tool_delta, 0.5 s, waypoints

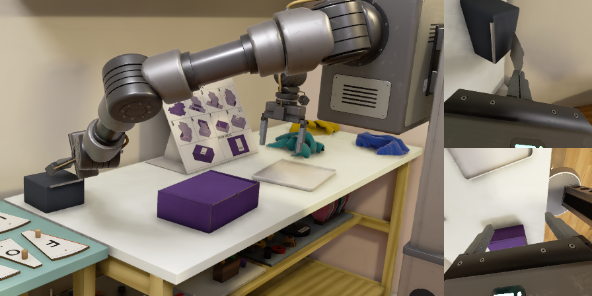R 200 428 1674, -5 99 -9, 85 0 -52, 108. L -343 434 1452, -36 31 88, -26 -94 22, 0. Camera 1390, 2 26 97, 100 -6 0

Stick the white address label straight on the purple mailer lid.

R500500500 L322461446500508497501
